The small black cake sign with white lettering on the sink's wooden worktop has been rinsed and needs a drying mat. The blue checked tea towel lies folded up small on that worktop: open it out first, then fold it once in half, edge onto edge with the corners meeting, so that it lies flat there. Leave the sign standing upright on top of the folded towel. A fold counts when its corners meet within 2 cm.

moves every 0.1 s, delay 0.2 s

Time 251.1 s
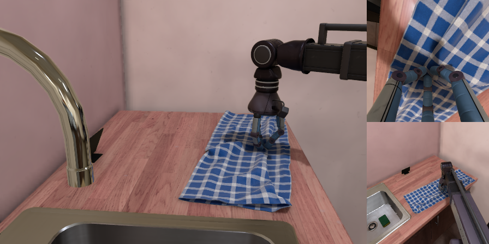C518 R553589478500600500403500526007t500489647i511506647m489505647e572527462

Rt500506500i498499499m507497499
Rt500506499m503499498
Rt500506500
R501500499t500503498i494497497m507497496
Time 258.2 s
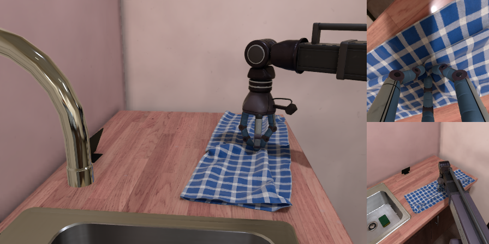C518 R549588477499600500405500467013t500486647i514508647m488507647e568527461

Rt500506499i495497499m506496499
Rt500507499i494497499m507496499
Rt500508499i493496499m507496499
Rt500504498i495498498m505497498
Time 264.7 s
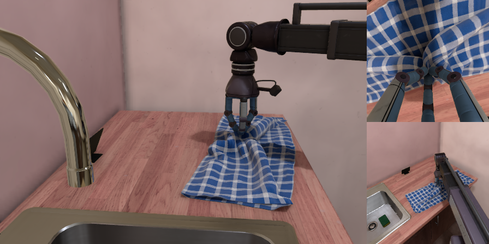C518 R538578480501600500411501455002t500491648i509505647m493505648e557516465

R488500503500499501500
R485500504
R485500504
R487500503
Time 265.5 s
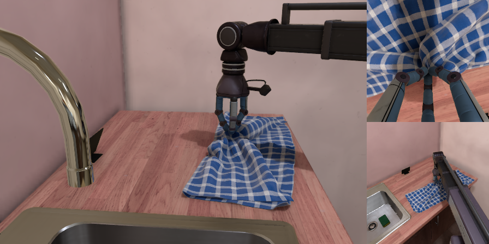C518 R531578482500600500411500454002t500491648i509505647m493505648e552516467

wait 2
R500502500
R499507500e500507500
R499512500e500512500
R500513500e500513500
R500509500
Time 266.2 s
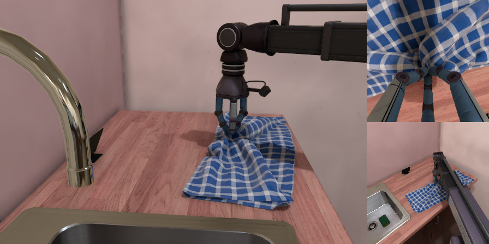C518 R531579482500600500411500454002t500491648i509505647m493505648e551518467

hold
hold
hold
hold
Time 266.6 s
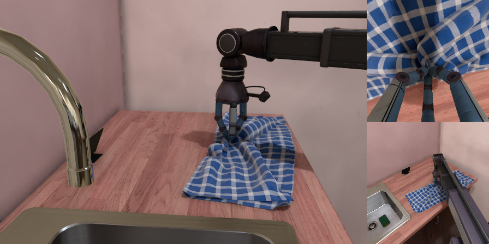C518 R531582482500600500411500454002t500491648i509505647m493505648e551520467

R499500500500500497500
R498499500499500493500
R496498500498500487500
R495497501498501483500
R495494501498501481500
R495492502498501481500
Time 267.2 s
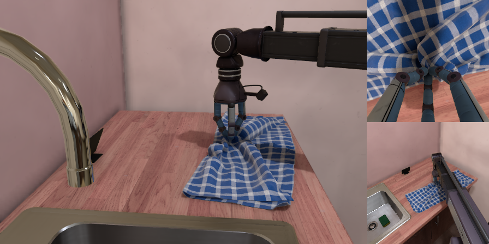C518 R531581482509600499412507454002t500491648i509505647m493505648e544520468

R495490501498500481500
R494488501498500481500
R495488501498500483500
R496489501498500486500
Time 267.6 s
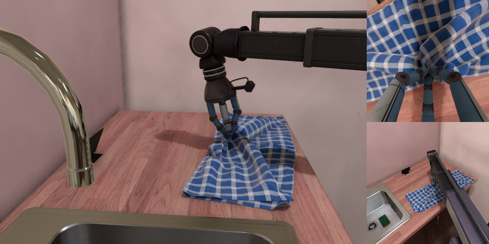C518 R530579482531595496415526454002t500491648i509505647m493505648e530520471

R498493500
R499496500
hold
hold
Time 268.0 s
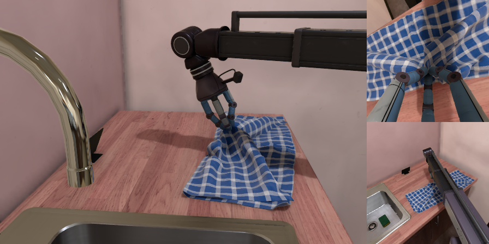C518 R529575482544589494420537453002t500491648i509505647m493505648e523520473

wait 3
R500501500
R500506500e500506500
R500510500e500510500
R500510500e500510500
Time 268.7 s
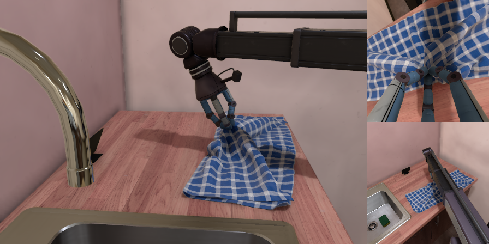C518 R529576482545589494420537453002t500491648i509505647m493505648e523521473

hold
hold
hold
hold
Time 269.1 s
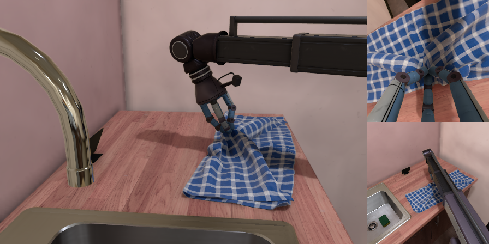C518 R529578482545589494420537453002t500491648i509505647m493505648e523523473

R497502500500500502500
R494505501501500505500
R489508503501500510500
R487511504502500514500
R485512504502500518500
R486511503502500520500
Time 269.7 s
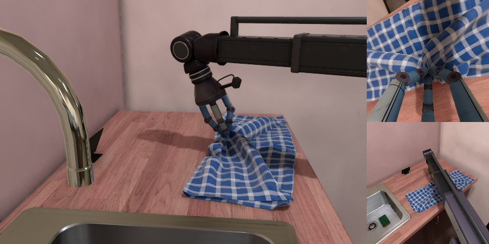C518 R526580483538592495417532454002t500491648i509505647m493505648e525523473

R487510503502500521500
R489507503503500520500
R492504502503500518500
R495502501502500514500
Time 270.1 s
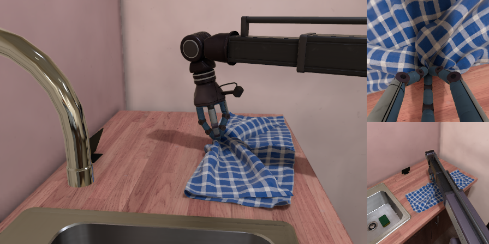C518 R521584485514599498412511454002t500491648i509505647m493505648e533523472

R497501500501500509500
hold
R499500500
hold
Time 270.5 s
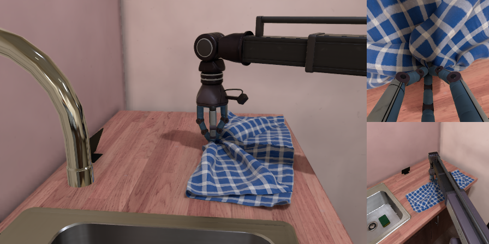C518 R519585485501600500411501455002t500491648i509505647m493505648e539523471

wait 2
Rt500509495i491495494m511493493
Rt500497498i501501498m499500497
Rt500483499i513508499m486507498
Rt500480499i517510500m481510499
Rt500481500i517510501m482510500
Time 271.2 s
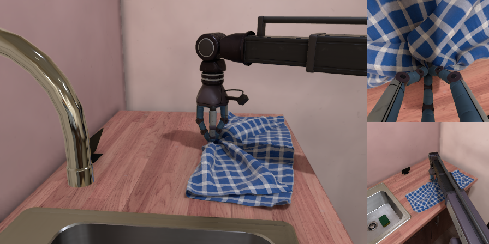C518 R519585485501600500411500455004t500490647i509505646m492505647e539523471

Rt500491499i510505500m490506500
Rt500497500i504502500
hold
hold
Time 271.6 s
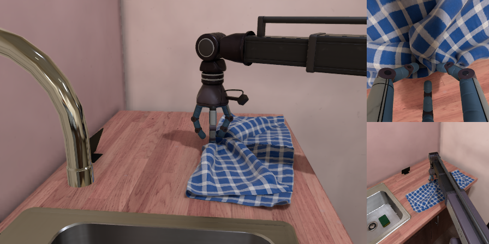C518 R519585485501600500411500455044t500470646i526515646m474515646e539523471

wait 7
R500498500
R500491500e501491500
R500483500e501483500
R500477500e501477500
R500477500e501477500
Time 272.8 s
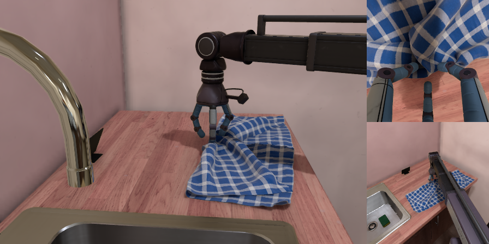C518 R519582485501600500411500455044t500470647i526515646m474515646e539521471

R500483500e501483500
hold
hold
hold
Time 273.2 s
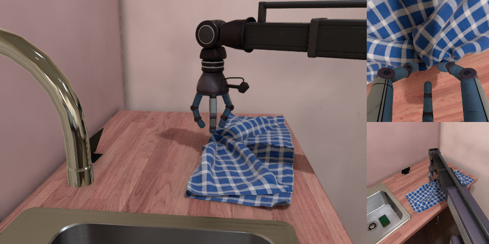C518 R519576485501600500411500455044t500470647i526515646m474515646e539515471

R502500499
R510500498500501500500
R521500496500503501500
R534500493500504501500
R543500490500505501500
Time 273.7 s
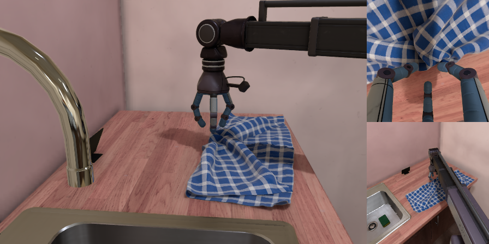C518 R520576485501600500411500455044t500470647i526515646m474515646e542515470

R543500490500504500500
R536500492500504500500
R522500495
hold
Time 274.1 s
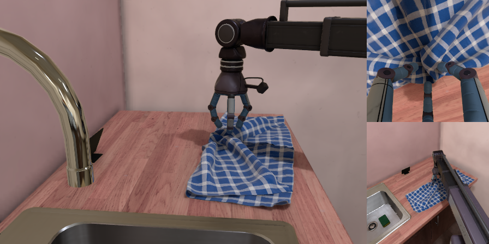C518 R534576481499600500408499460044t500470647i526515646m474515646e555515466

hold
hold
R501500501501495504500t500498500i502501500m498501500
R501499501502489508500
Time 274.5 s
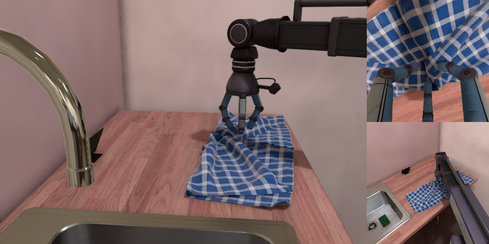C518 R538576480500600500408500461044t500470647i526515646m474515646e558515465

R502498501503482514500t500498500
R501495501505477518500
R501492501507474521500
R501490501509474521500
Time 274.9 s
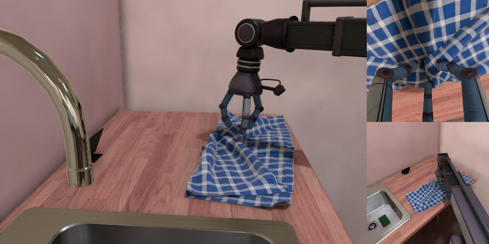C518 R538575481486599502417489446049t500468647i528516646m472516646e566515464

R501489501509478518500
R501489501509482515500
R500492501506489509500
hold
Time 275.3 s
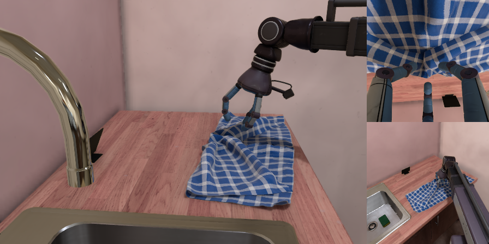C518 R537572481464593505438480424049t500468647i528516646m472516646e578515462

hold
R500500500
hold
hold
R500502500
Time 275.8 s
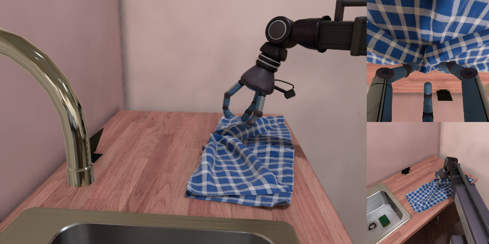C518 R537571482460592506443480421049t500468647i528516646m472516646e580514461

R500509500e501509500
R500518500e500518500
R500527500e499524501
R500533500e498528501
R500534500e497528501
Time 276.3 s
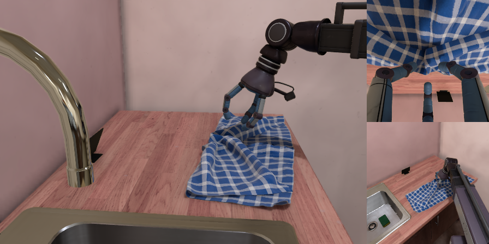C518 R537574482460592506443480421049t500468647i528516646m472516646e580519461

R500532500500500501500e499528501
R500526500e503527500
hold
hold
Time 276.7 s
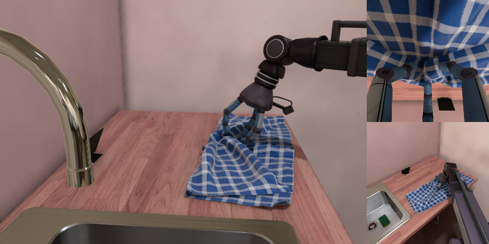C518 R537586482461592506442480421049t500468647i528516646m472516646e580529461

hold
hold
R500500500
Rt500505500i496498500m504498500
hold
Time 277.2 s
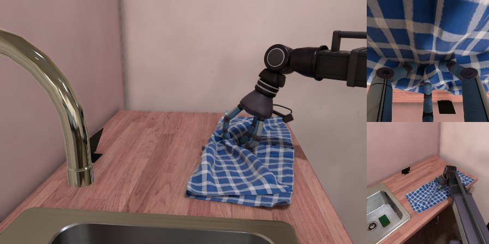C518 R537587482460591506443480421049t500468647i528516646m472516646e580531461

Rt500505500i496498500m504498500
Rt500505500i496498500m504498500
Rt500505500i496498500m504498500
Rt500505500i496498500m504498500
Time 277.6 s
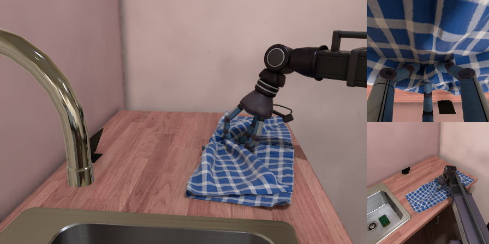C518 R537587482460591506443480421037t500474647i523514646m476514646e580531461

Rt500505500i496497500m504497500
Rt500505500i496497500m504497500
Rt500505500i496497500m504497500
Rt500505500i496498500m504498500
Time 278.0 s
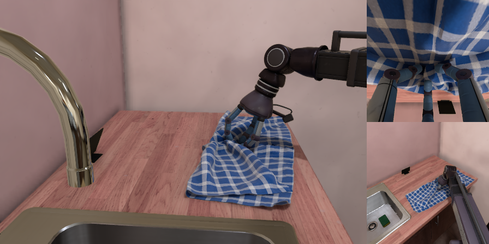C518 R537587482460591506443480421026t500481647i519511646m481511647e580531461

Rt500505500i496498500m504498500
Rt500505500i496498500m505498500
Rt500505500i496498500m505497500
Rt500506500i496497500m505497500
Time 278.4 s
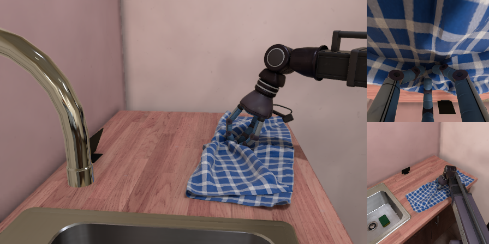C518 R537587482460591506443480421017t500486647i515509647m484509647e580531461

Rt500506500i496497500m505497500
Rt500506500i495497500m505497500
Rt500506499i495497499m506496499
Rt500507499i494497499m506496499
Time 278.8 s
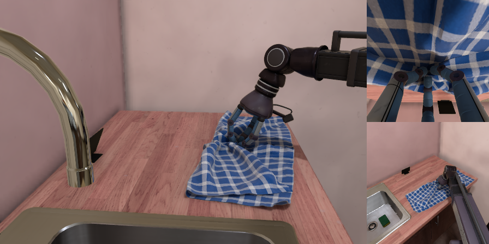C518 R537587482460591506443480421006t500492648i511506647m489507648e580531461

Rt500507499i494497499m507495498
Rm503497498
Rt500502498i494497499
Ri494497499
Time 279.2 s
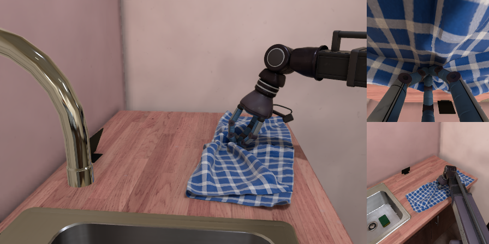C518 R537587482460591506443480421002t500495648i508504648m489508649e580531461

Ri493497499
Rt500504498i496498498m505496497
Rt500507497i492496495m510494495
Rt500511495i488494492m514492492
Ri488493492m514492492
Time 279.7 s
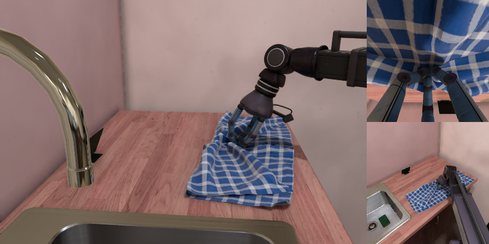C518 R537587482460591506443480421001t500494648i506503648m488507649e580531461

Ri488493492
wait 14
R500498500
R500491500e500491500
R500483500e500483500
R500477500e500478500
R500478500e500479500
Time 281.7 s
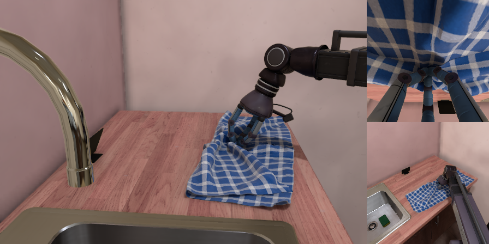C518 R537585482460591506443480421001t500495647i506504648m489507648e580529461

R500486500e500486500
hold
hold
hold
